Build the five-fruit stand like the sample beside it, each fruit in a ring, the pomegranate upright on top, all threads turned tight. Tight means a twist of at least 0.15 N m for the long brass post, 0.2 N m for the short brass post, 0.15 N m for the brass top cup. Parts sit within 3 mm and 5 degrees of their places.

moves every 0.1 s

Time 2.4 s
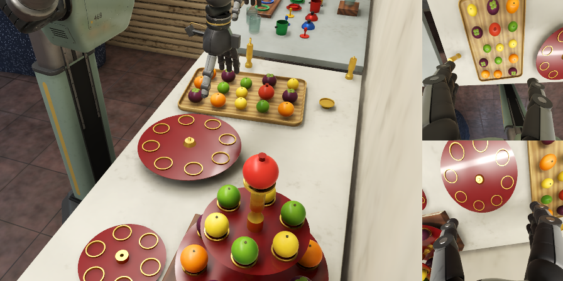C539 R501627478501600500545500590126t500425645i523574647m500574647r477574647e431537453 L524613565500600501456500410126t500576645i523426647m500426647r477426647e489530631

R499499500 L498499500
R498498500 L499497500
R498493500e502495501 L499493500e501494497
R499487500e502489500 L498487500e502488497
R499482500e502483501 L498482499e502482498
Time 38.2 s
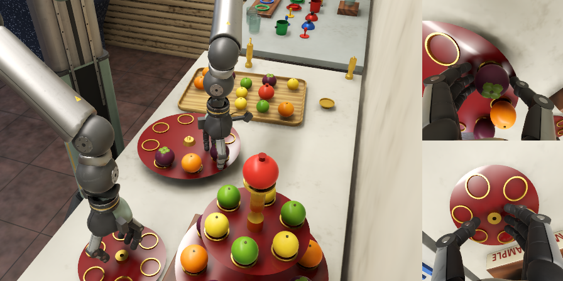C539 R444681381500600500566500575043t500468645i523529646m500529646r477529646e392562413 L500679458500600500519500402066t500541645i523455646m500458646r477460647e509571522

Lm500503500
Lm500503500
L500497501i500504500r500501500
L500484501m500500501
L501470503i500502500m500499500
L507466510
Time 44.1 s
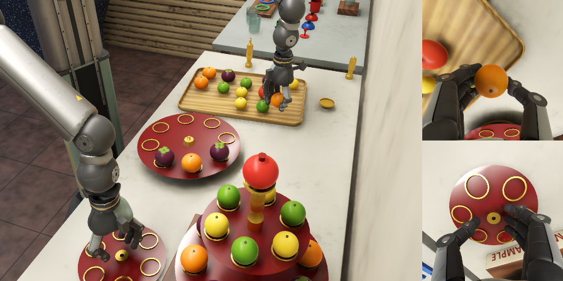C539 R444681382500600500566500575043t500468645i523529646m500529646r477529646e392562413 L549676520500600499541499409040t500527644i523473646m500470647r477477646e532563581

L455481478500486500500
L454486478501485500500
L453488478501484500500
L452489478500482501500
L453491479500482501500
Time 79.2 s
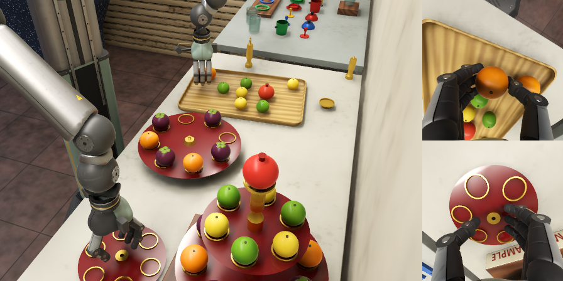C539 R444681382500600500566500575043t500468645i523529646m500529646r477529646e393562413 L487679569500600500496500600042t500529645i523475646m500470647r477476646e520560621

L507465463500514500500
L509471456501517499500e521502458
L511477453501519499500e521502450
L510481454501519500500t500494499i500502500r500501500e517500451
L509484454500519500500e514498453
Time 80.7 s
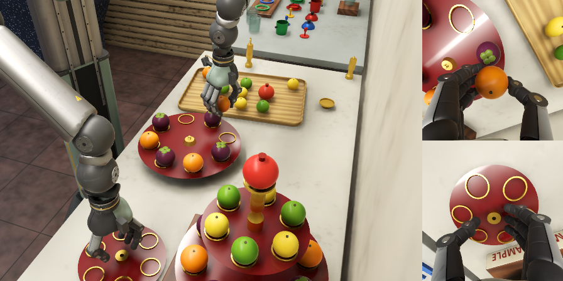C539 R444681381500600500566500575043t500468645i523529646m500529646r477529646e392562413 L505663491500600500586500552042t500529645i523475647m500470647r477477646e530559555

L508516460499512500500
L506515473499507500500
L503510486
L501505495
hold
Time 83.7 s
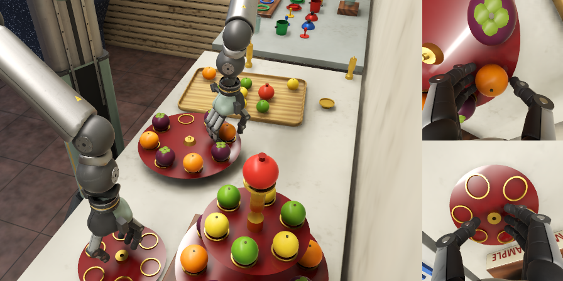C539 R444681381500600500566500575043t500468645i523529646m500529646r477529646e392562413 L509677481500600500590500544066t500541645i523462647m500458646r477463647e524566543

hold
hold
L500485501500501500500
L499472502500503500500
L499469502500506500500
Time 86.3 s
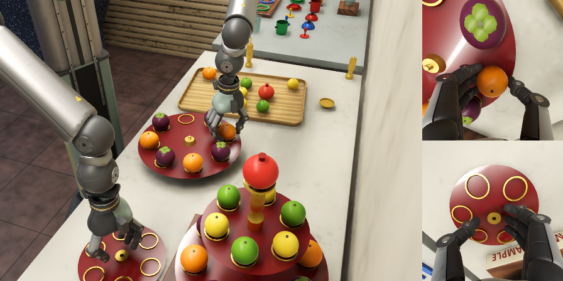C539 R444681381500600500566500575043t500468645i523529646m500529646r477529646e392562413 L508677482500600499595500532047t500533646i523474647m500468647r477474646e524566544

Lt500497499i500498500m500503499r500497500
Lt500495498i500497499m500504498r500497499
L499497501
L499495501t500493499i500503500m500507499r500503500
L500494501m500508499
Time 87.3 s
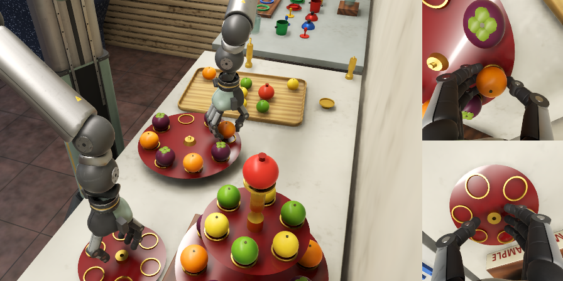C539 R444681381500600500566500575043t500468645i523529646m500529646r477529646e392562413 L508674482500600499595500532047t500531645i523474646m500467647r477473646e525564544

L500499501
L502499500
L503500499
hold
L500501501
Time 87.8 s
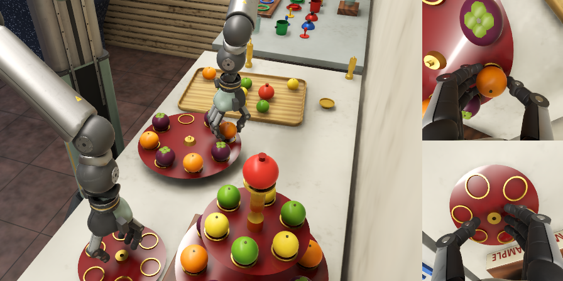C539 R444681381500600500566500575043t500468645i523529646m500529646r477529646e392562413 L509675481500600499595500532047t500531645i523474646m500467647r477473646e525564544

L499502501
L499502501
L499502501
L500502501t500496500m500507499
Lt500499500m500502500
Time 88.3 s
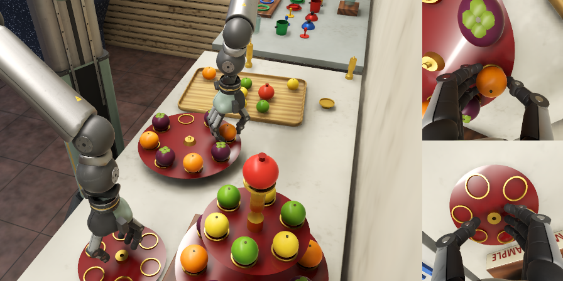C539 R444681381500600500566500575043t500468645i523529646m500529646r477529646e392562413 L509676481500600499595500532047t500531645i523474646m500467647r477473646e524565543

Lt500501500i500499500m500499500r500499500
hold
Lt500501500i500498500m500499500r500498500
Li500498500m500499500r500498500
Lt500503500i500496500m500497500r500496500
Lt500507499i500491500m500493499r500491500
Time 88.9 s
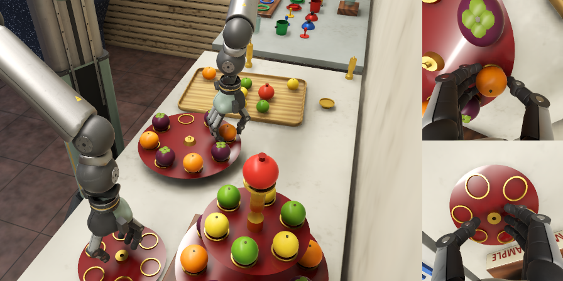C539 R444681381500600500566500575043t500468645i523529646m500529646r477529646e392562413 L509676481500600499595500532051t500533645i523472646m500465647r477471646e524565543

Lt500511499i500488500m500491499r500489500
Lt500508500m500494500
Lt500504500m500498500
Lm500502500
hold
hold
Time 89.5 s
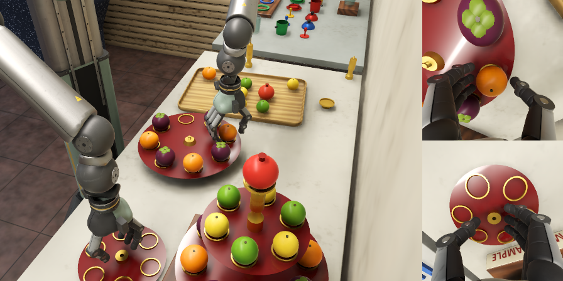C539 R444681381500600500566500575043t500468645i523529646m500529646r477529646e392562413 L509676481500600499595500532066t500542645i523460646m500459647r477460646e524565543

L499486503e502491498
L499473507e507482505
L497470519500499500500
L495476533500497500500t500502500i500498500m500499500r500498500
L494483545500496500500
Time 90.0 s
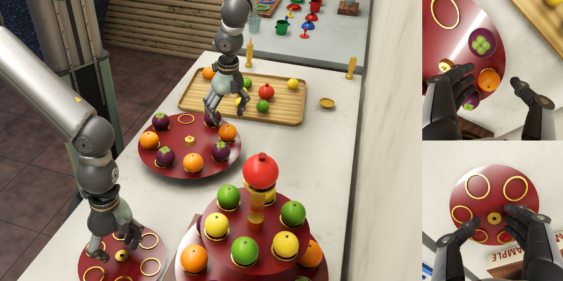C539 R444681381500600500566500575043t500468645i523529646m500529646r477529646e392562413 L508665488500600499594500534066t500542645i523460646m500459647r477460646e529558551

L493490551501495500500
L493494554501495500500
L493498553500495500500
L492501552500494500500
L492503552500494500500e501497542
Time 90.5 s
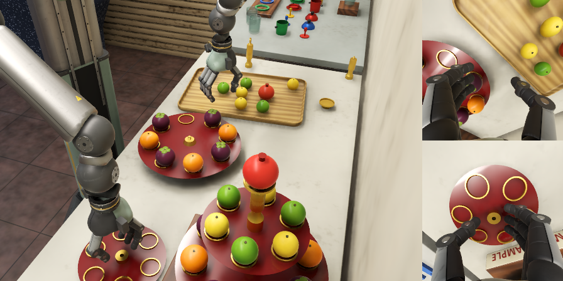C539 R444681382500600500566500575043t500468645i523529646m500529646r477529646e392562413 L504663517501600499590500543068t500544645i523458646m500458647r477459646e533557576

L493503552500494500500
L493504553501493500500
L492506553501493500500
L492507552500494500500
L493508552500494500500
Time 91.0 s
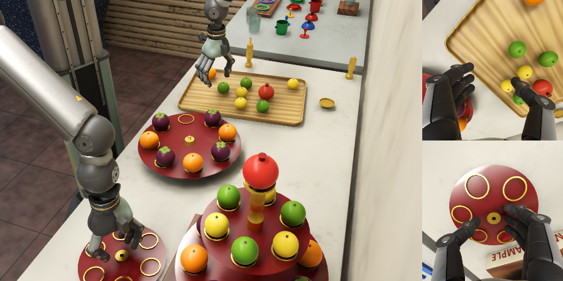C539 R444681382500600500566500575043t500468645i523529646m500529646r477529646e392562413 L499666548501600500584500554068t500544645i523458646m500458647r477459646e530556602

L493509552500494500500
L492510552500494500500
L492511551500495500500
L492512550500495500500
L493512548500495500500
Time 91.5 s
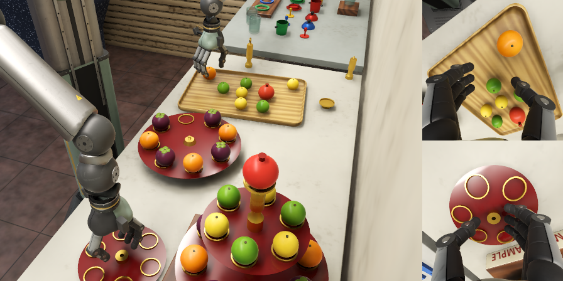C539 R444681382500600500566500575043t500468645i523529646m500529646r477529646e393562413 L495672576500600500578499563068t500544645i523458646m500458647r477459646e516552629

L493512544500496500500
L494511536
L496508524
L498505513
L498502505
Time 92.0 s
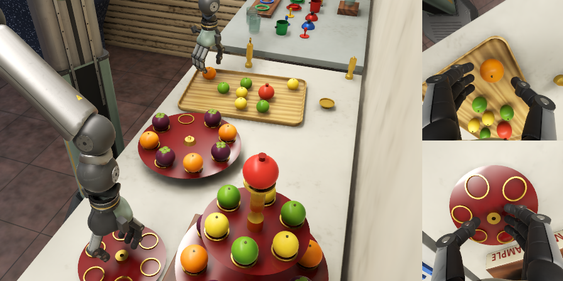C539 R444681382500600500566500575043t500468645i523529646m500529646r477529646e393562413 L494677590500600500576500565068t500544645i523458646m500458647r477459646e508547639

L499500502
hold
L499499500
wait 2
L499499499
L498500498
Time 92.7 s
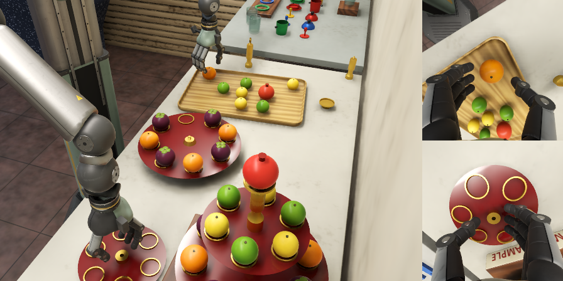C539 R444681382500600500566500575043t500468645i523529646m500529646r477529646e393562413 L494676590500600500576499565068t500544645i523458646m500458647r477459646e508547640

L498500499
hold
hold
L500508499499499500500
L502516497
L502519497
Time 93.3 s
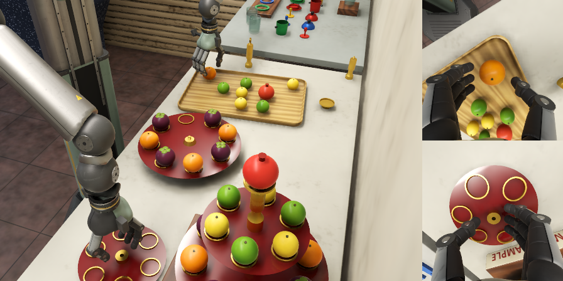C539 R444681382500600500566500575043t500468645i523529646m500529646r477529646e393562413 L494679589500600500575500566068t500544645i523458646m500458647r477459646e510549637

L500519499t500498500i500502500m500502500r500502500
L499516500t500495500i500505500m500505500r500505500
L498510500t500491500i500509500m500509500r500509500
L498505500t500489500i500511500m500511500r500511500
Lt500488500i500512500m500512500r500512500
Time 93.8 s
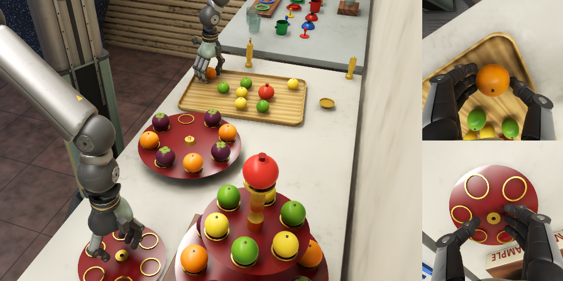C539 R444681382500600500566500575043t500468645i523529646m500529646r477529646e393562413 L494688589500600500575500566054t500537645i523466646m500466647r477466646e514554632

Lt500488500i500512500m500512500r500512500
Lt500499500i500501500m500501500r500501500
L499496500t500498499i500499500m500501499r500499500
L499485499t500496499i500499500m500503499r500498500
L498473495500499500500
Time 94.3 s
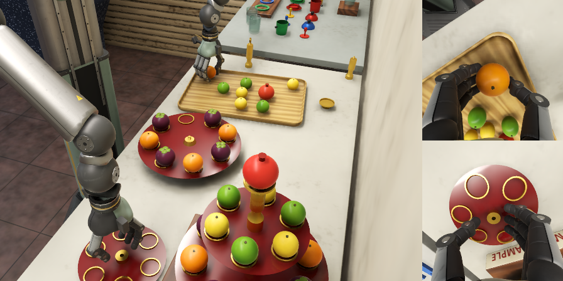C539 R444681382500600500566500575043t500468645i523529646m500529646r477529646e393562413 L494685588500600500575500566043t500531645i523472647m500470647r477472646e513552634

L494468482500496500500t500494499i500503499m500505499r500503499
L491470468500492500500t500494499i500504499m500506499
L490476456500488501500
L489483451501486501500m500507499
L488488448501485500500r500501500
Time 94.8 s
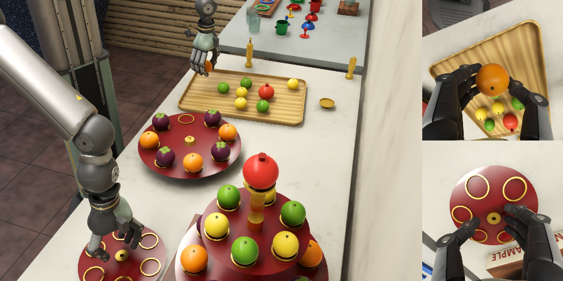C539 R444681382500600500566500575043t500468645i523529646m500529646r477529646e393562413 L490671570500600499564501577041t500530645i523473646m500471647r477475646e518555626

L487491447500484500500
L487494448500483500500
L487495448500482500500e519519429
L487496447500481500500e514515429
L487497448501482500500
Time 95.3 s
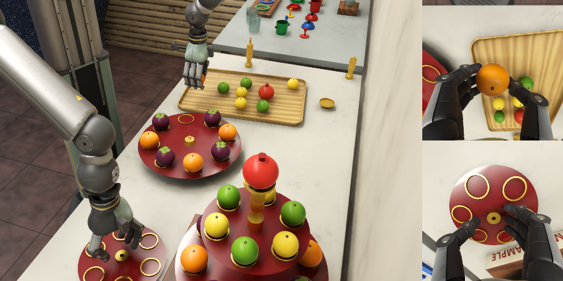C539 R444681382500600500566500575043t500468645i523529646m500529646r477529646e393562413 L484669541500600499536501593041t500530645i523473646m500471647r477475646e530566591

L487498448500484501500
L487499448500485501500
L487499449500486500500e495502440
L488500452500488500500e493495443
L491500462499492500500e491496458
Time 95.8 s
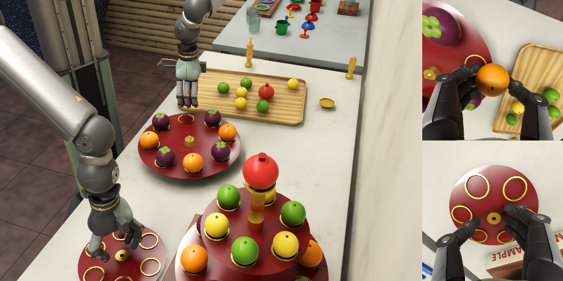C539 R444681381500600500566500575043t500468645i523529646m500529646r477529646e392562413 L478669513500600500510500599041t500530645i523473646m500471647r477475646e528569558

L493500473499496500500
L497499488
L499499497
hold
hold
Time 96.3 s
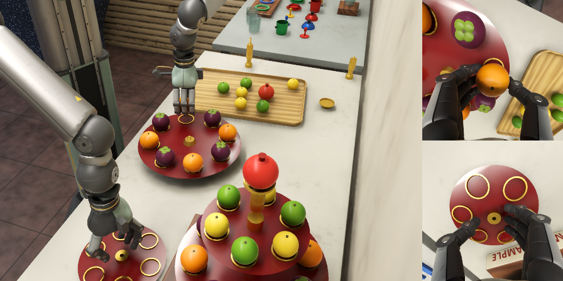C539 R444681381500600500566500575043t500468645i523529646m500529646r477529646e392562413 L476669505500600499507501600041t500530645i523473646m500471647r477475646e526569551

hold
hold
L500499502
hold
L500499502
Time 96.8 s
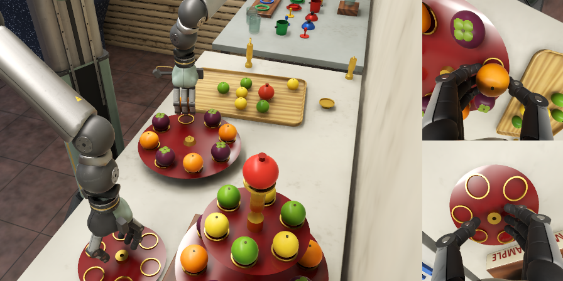C539 R444681381500600500566500575043t500468645i523529646m500529646r477529646e392562413 L476669505500600499507501600041t500530645i523473646m500471647r477475646e526569552

hold
hold
hold
L500509501
L501518500
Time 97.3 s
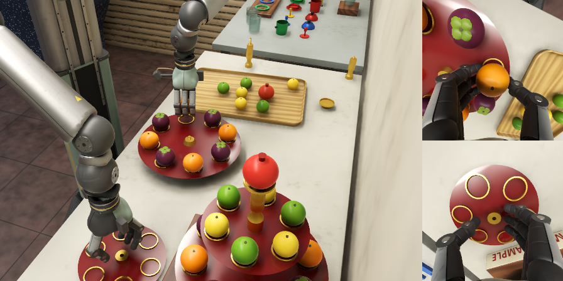C539 R444681381500600500566500575043t500468645i523529646m500529646r477529646e392562413 L477672505500600499507501600041t500530645i523473646m500471647r477475646e526570552

L500519501
L500514501t500496499i500502500m500505499
L500508502t500499500i500501500m500502500
Lt500501500i500499500m500499500
Lr500499500
